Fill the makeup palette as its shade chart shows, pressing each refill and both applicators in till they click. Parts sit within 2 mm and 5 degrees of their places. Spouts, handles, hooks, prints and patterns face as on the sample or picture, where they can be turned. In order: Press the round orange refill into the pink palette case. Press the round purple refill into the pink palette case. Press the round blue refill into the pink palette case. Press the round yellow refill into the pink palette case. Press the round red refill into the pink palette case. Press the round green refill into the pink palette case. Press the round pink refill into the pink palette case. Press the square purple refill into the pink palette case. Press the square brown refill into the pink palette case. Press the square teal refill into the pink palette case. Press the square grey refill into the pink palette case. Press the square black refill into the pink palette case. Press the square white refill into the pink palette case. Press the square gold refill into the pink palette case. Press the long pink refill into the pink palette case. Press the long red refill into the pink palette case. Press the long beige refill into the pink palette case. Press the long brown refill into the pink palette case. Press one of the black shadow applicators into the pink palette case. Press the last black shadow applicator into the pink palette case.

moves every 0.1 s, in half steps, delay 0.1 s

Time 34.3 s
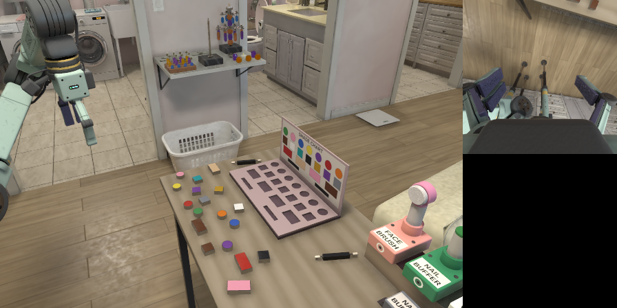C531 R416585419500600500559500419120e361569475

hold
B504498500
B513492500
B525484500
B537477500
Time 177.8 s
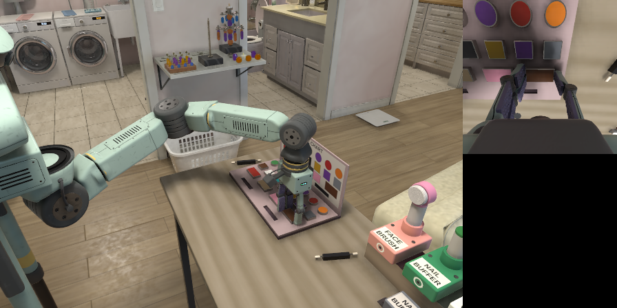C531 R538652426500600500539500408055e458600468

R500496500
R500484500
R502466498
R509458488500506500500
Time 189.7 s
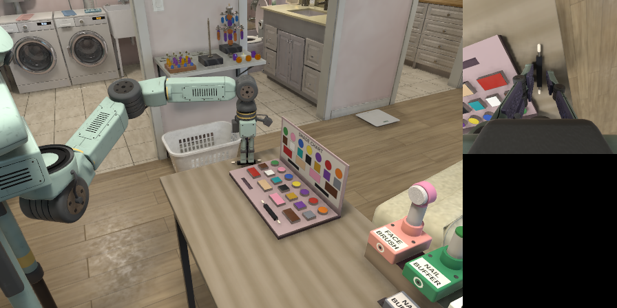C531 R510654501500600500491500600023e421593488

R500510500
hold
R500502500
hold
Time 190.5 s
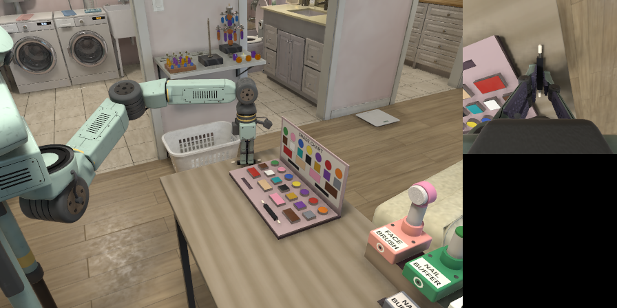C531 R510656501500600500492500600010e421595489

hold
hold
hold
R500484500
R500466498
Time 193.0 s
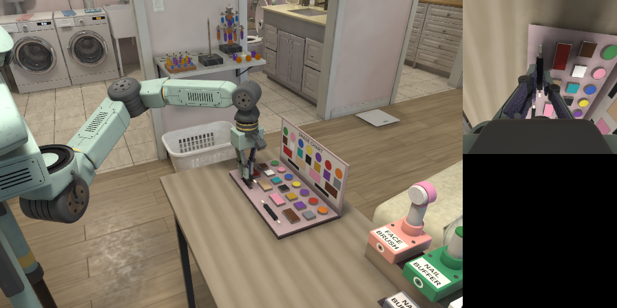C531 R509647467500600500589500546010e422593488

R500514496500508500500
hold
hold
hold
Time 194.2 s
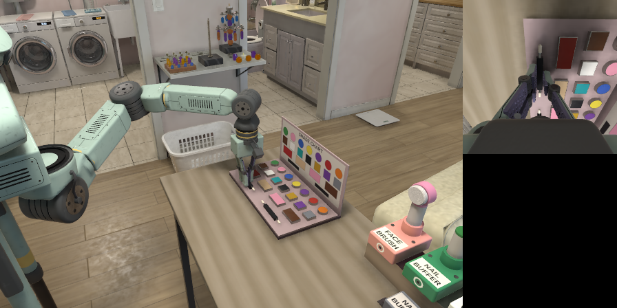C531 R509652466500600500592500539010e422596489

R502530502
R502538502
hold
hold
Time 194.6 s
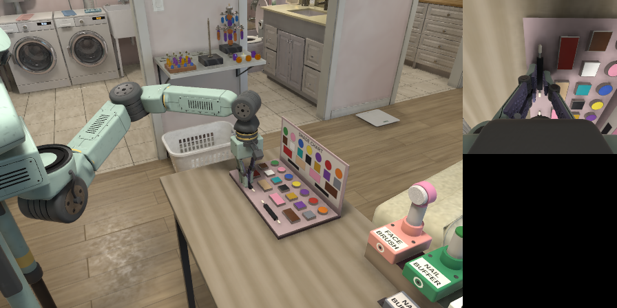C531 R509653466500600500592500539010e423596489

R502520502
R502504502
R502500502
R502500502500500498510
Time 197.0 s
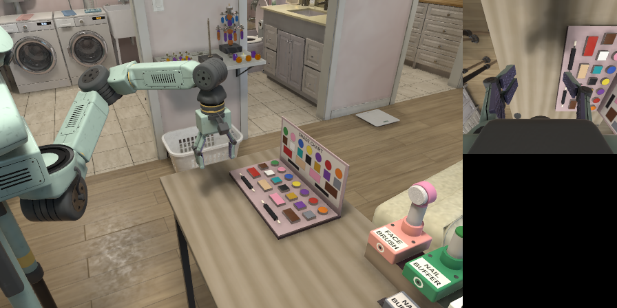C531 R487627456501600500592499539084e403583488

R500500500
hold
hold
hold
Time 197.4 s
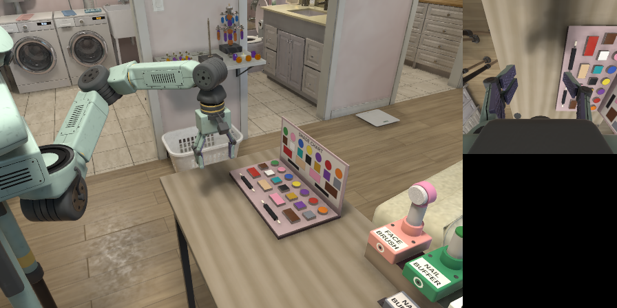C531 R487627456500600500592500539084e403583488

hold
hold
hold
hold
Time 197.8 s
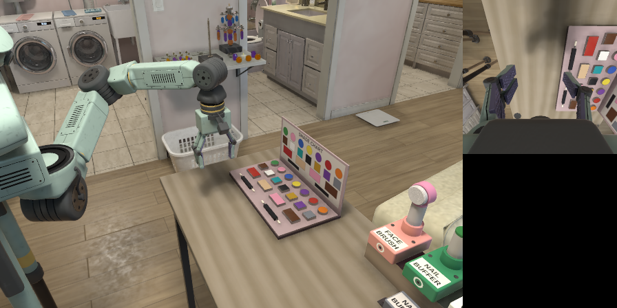C531 R487627456500600500592500539084e403583488

done
